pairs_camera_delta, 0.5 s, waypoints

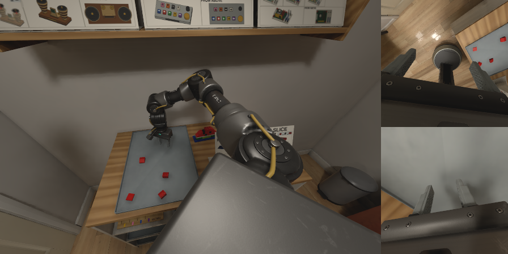R -163 104 791, 1 75 66, -94 -22 26, 46. L -544 106 194, 0 75 66, 58 -54 61, 110. Base. Head -54 41. Camera 691, 0 -75 -66

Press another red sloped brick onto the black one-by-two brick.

R: position x=-138 y=+76 z=-24 rotation rx=-0.4 ry=-18.8 rz=-16.3 | L: position x=+0 y=+0 z=+0 | base forward=+0 left=+0 turn_left=+0.0 | head pan=+0.1 tilt=+0.0
